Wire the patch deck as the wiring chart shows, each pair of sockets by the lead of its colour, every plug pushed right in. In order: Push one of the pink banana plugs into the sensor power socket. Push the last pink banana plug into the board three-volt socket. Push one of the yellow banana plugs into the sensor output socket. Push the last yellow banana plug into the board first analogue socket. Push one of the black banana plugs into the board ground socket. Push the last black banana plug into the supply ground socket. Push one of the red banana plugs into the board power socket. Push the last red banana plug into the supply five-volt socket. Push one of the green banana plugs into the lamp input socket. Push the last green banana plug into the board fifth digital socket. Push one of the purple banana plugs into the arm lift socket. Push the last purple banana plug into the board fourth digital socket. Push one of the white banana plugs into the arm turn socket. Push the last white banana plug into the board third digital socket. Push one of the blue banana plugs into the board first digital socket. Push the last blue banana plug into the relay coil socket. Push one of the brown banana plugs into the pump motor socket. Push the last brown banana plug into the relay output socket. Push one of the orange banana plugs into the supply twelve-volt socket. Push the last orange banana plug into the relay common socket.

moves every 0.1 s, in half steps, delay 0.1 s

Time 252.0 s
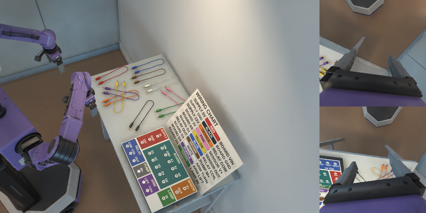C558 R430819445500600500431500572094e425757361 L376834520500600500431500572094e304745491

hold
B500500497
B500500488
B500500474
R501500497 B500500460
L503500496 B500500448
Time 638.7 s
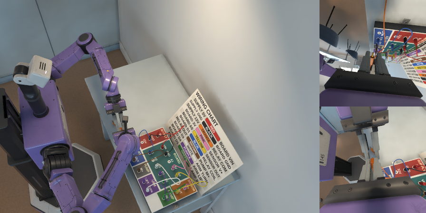C558 R471820416478571567595500531011e443794307 L470822421522571433595500531018e421797532

L469496590547500515500e472446502
L466514598567500524500e482426480
L465534605582500528500e491416462
L465554603586500528500e498422453
L467572595581500526500e506442453
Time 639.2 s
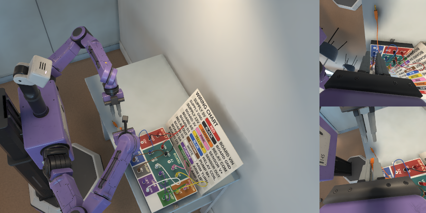C558 R471819416478571567595500531011e443794307 L465823438514590458595500531018e416787532

L475574578565500520500
L484566554544500514500
L490546531527500510500
L495526513
hold
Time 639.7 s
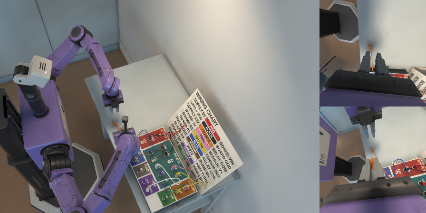C558 R471820416478571567595500531011e443794307 L460835452501600498595500531018e417779526

L499504503
hold
hold
L500500500
hold
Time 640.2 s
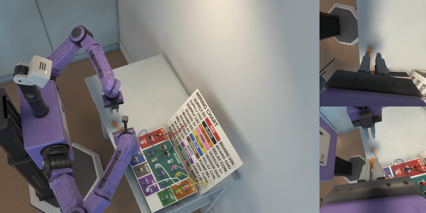C558 R471820416478571567595500531011e443794307 L460837453500600500595500531018e417779525

L499500498500498500500
L496500495500490500500
L494504492500478500500
L489520485500460500500e500490491
L487544482500446500500e506494488
L487578482500450500500e515510491
L490604487500462500500e523524493
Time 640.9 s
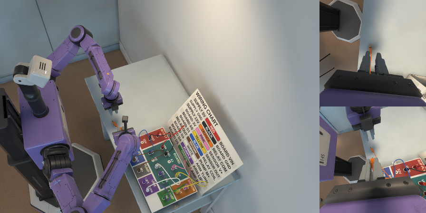C558 R471819416478571567595500531011e443794307 L458839451500600500588500547018e418778524

L493610494500478500500e527536496
L496598497e525540501
L499568498e517530503
L500538500
L500516500
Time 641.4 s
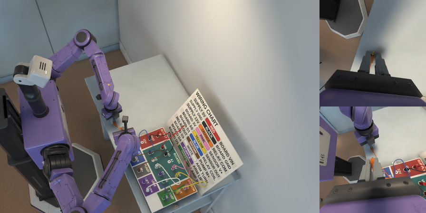C558 R471820416478571567595500531011e443794307 L457858449500600501578500562018e422783522

L500504500499502498482
hold
hold
L500500500500500500500
L500498500
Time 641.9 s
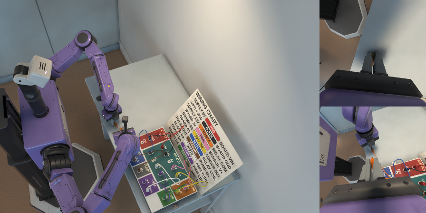C558 R471820416478571567595500531011e443794307 L457860449500600500579500561010e423784523

R500500500502498499500 L498482501
R503500501502494495500 L501460502
R511500504506482484500 L504418505493502499500e472472515
R520498506510468469500 L512378507485506496500e456470529
R535498508517450452500 L523342516471514489500e441484557
R545500510519434438500 L536324525457522483500e433506574
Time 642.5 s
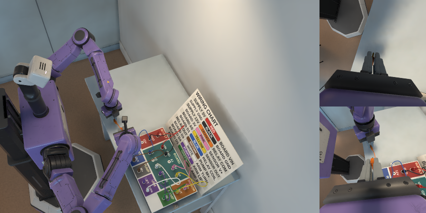C558 R473820417478571567592493539011e443794308 L458850449501600498579501561010e419781524

R551502509516424426500 L546332531442528475500
R554504508504416420500e538474539 L554358539435530469500
R556506507486410418500 L557400542432530464500
R558510501463406418500 L559436545434528463500
R559516499444404424500 L558466548444524465500
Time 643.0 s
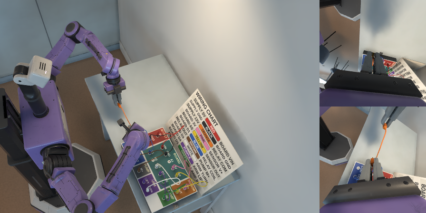C558 R482820418479577561548454574011e450790314 L466820455513591461589506545010e407787540

R559522494432406430500 L557484551452518469500
R554538492429422447500e542432613 L553492550469512477500
R549558490433442461500e537454602 L547498548482506486500
R536580492449466476500e534484572 L535498537
R523594493466484485500 L525500526497500499500
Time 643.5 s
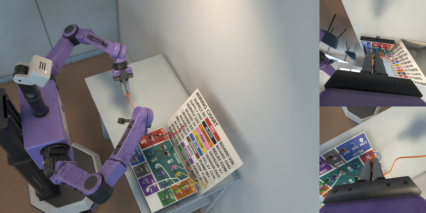C558 R493825417494599515479484597011e458775334 L477815465522572434595500532010e400801548

R511590495
R504574498
R499550498
R500526500 L500500500
hold
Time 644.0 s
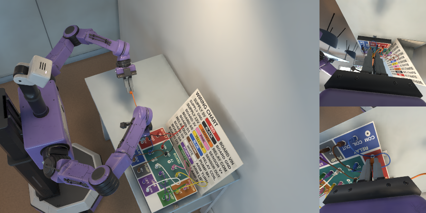C558 R496842416500600500472500596011e463777340 L480815468522571433595500531010e401802548

hold
hold
R500500500
R502504499
R504508500
R506512499
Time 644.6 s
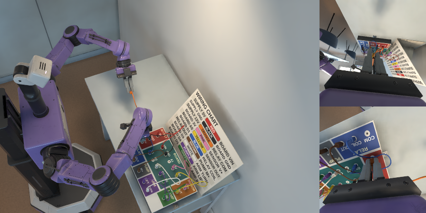C558 R496843416500600500472500596011e463777340 L480815468522571433595500532010e401802548

R504514500
R502516499
R500516500
R500516500
R500516500
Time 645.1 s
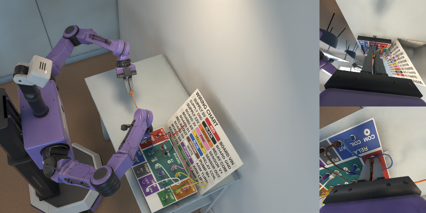C558 R497846416500600500472500596011e464778340 L480815468522571433595500532010e401802548

R500518500
R500518500e506512499
R500518500e508514498
R500522500
R500524500
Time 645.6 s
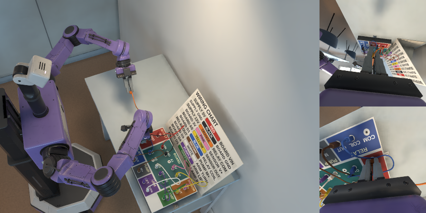C558 R497848416501600500472501596011e465779340 L480815468522571433595500532010e401802548

R500520500
R500518500
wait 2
R496512502
R495506503500500500500
R495504503
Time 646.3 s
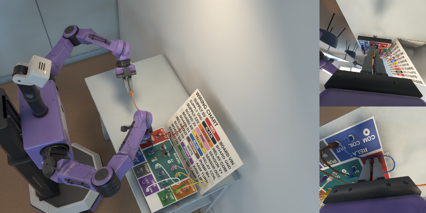C558 R497849416501600500472501596011e465780340 L480815468522571433595500532010e401802548

hold
hold
hold
R500500500500500500500
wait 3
R500500500500500500514
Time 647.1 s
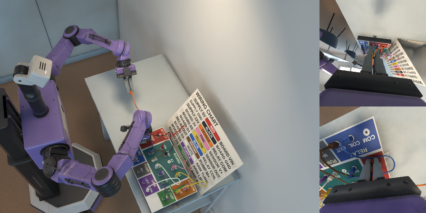C558 R497849416502600499472501596011e465779340 L480815468522571433595500532010e401801548

R500500500500500500512
hold
hold
R498494501
R496482502501500502500
R495458503
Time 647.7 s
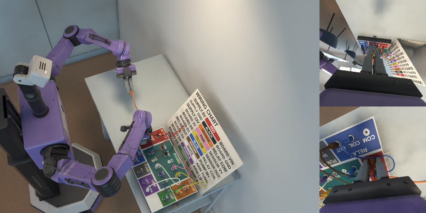C558 R497849416502600499472501596023e465779340 L480815468522571433595500532010e401801548

R496420502
R496386502501502502500e475462503
R498362501504508503500e469456504
R497352504509522505500e466456503
R497346508519540508500e461454501
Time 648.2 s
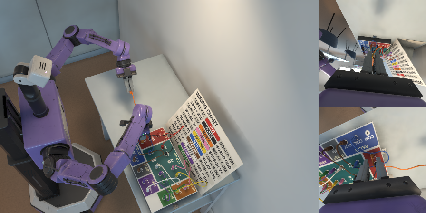C558 R496833417501600500473500596023e461774340 L480815468522571433595500532010e401801548

R493344519527558514500e460454504
R487348537533572522500e461454512
R479364559535580528500e467456524
R470398583536582534500e477464531
R465432603534582539500e484474532
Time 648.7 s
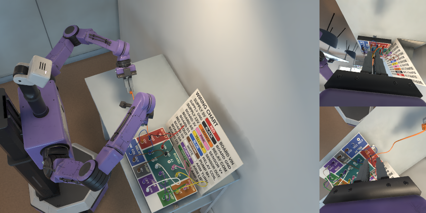C558 R495803421494598518512482598023e453764342 L480815468522571433595500532010e401801548

R463464613534582544500e492482530
R462482617532580549500e497488526
R460492616532578554500e500490524
R460498616529574557500e502492523
R462502611528570560500e504496522
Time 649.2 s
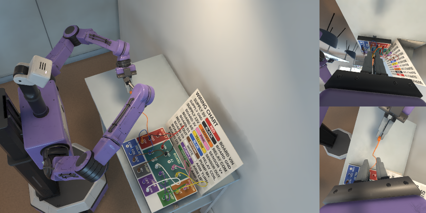C558 R487794445484586548571477566023e451760349 L480815468522571433595500532010e401801548

R466514602523562558500e508500521
R472536582519550549500e511506515
R482552560513534536500
R489556534509520520500
R496544515
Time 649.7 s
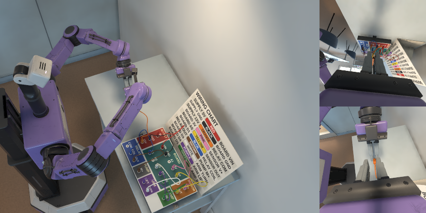C558 R481797461478573565594497535023e453760352 L480815468522571433595500532010e401802548

hold
R500512500
R498506501500500500500
hold
R500502500
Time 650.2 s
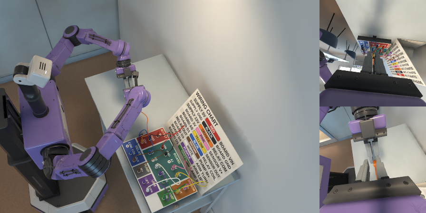C558 R481803463478571567595500531023e454761352 L480815468522571433595500532010e401802548

hold
hold
R500508500
R503520501
R502538504
R503548507
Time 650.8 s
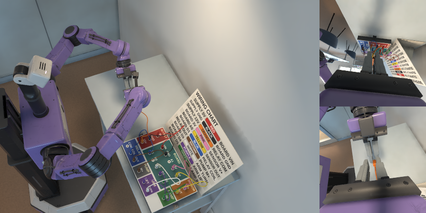C558 R481805464478571567595500531023e454761352 L480815468522571433595500532010e401802548

R502544508
R500534509
hold
R500508504500500500478
hold
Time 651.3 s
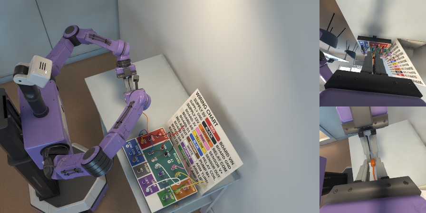C558 R481812465478571567595500531023e456763353 L480815468522571433595500532010e401802548

R500500500
hold
L500500500500500500514
L500500500500500500508
hold
R500500500
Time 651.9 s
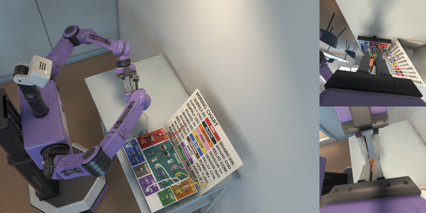C558 R481812465478571567595500531011e456763353 L480815468522571433595500532018e401802548

hold
R501494493 L495496509
R503488483501496497500 L491490522
R504480463505486487500 L479482550
R501478442510472473500e497518442 L467478575
R496484422514452454500e497532419 L451476603
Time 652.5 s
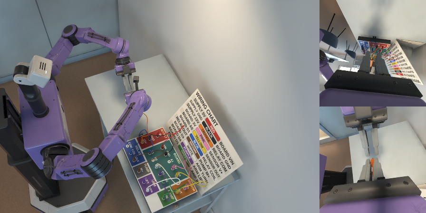C558 R482810462478571567594496535011e456763351 L479814472522571433595500532018e399801549

R490490408518436440500 L438480618
R487498398515424429500 L434484622
R486504391508416423500 L438486611
R486512387488408419500 L452490585
R488524382469404420500 L468494555
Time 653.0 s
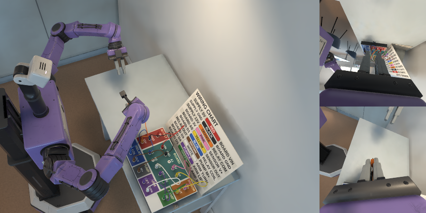C558 R480809443479573564559457568011e454770334 L467810494523570433595500532018e383804555

R488548377446400424500e486492489 L484498527
R492570375432402430500
R495594381426416446500
R496606393428434461500
R497614419444458475500e509498515
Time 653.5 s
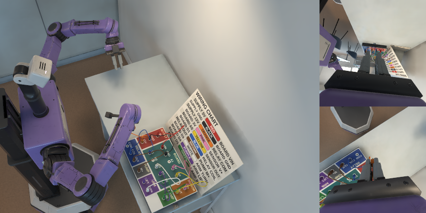C558 R478820420490597522486477596011e451771330 L464810499522571433595500532018e378804556

R498612448462478485500e518508514
R498602472479492492500e524518509 L500500500
R499584489
R500556496
R500532500
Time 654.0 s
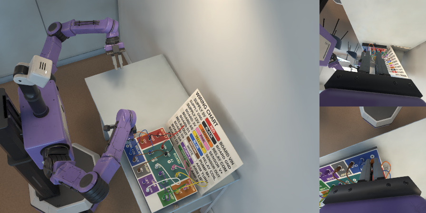C558 R477841411497600499472501596011e454772332 L464810499522571433595500532018e378804556

R500514500
hold
hold
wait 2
R502504499
R503508496
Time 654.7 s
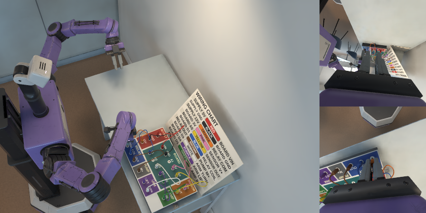C558 R477843411497600499472500596011e455773332 L464810499522571433595500532018e378804556

R505512496
R503514496
R502514499
R500516500
R500516500
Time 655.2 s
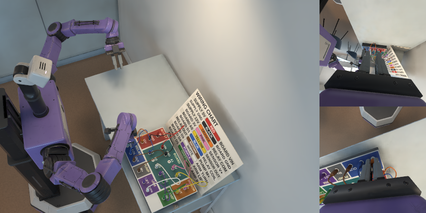C558 R478845410497600499472500596011e456773332 L464810499522571433595500532018e378804556

R497518499
R497518499 L500500500
R497518499
R497520499
R499524498
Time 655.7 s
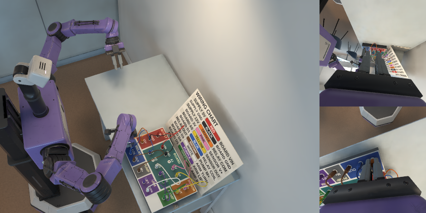C558 R478848410498600499472500596011e456774332 L464810499522571433595500532018e378804556

R499524498
hold
hold
hold
R496512502
R493508503500500500500
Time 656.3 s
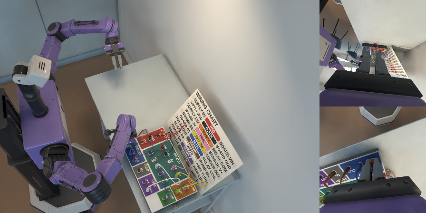C558 R478849410499600499472500596011e457774332 L464810500522571433595500532018e378804556

R493506503
hold
hold
hold
R498500501500500500500
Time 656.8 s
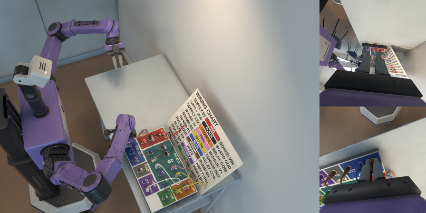C558 R478849410500600499472501596011e456774333 L465810499522571433595500532018e378804556

hold
hold
hold
R500500500500500500500
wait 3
R500500500500500500514
R500500500500500500512
hold
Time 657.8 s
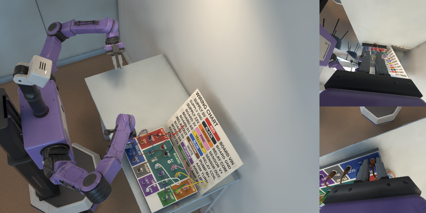C558 R478849411500600498472502596025e456773333 L464810500522571433595500532018e378804556

hold
R498496501
R496486502501500502500
R495466503
R495428503
R496392500501500502528e467470496 L500500500500500500532
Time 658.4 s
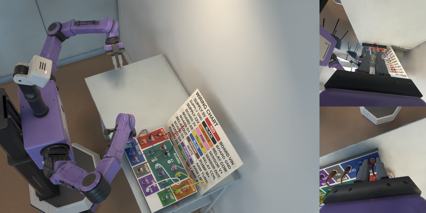C558 R478847411500600499472501596023e456773333 L464810500522571433595500532018e378804556

R496366500e461464496
R493358499e458462500
R489362496e468470502
R486374493e474478501
R486402493e487488500
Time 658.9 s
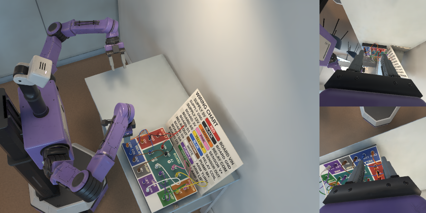C558 R476821411499600499472500596051e447766332 L464810500522571433595500532050e378804556

R490434494e494494501
R495466498
hold
R500496500
hold
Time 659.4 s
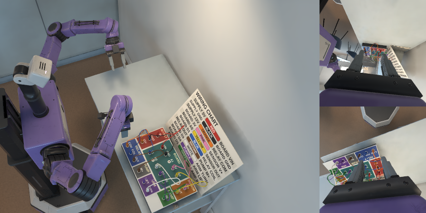C558 R475810410499600499472500596051e446765332 L464810500522571433595500532050e378804556

hold
hold
hold
hold
hold
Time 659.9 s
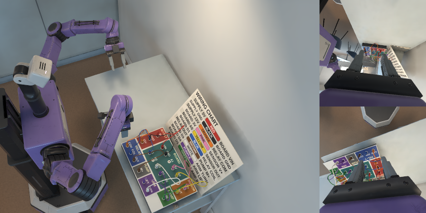C558 R475810410499600499472501596051e446765332 L464810500522571433595500532050e378804556

hold
hold
hold
hold
hold
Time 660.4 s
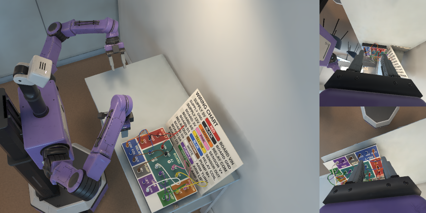C558 R475810410499600499472501596051e446765332 L464810500522571433595500532050e378804556

done
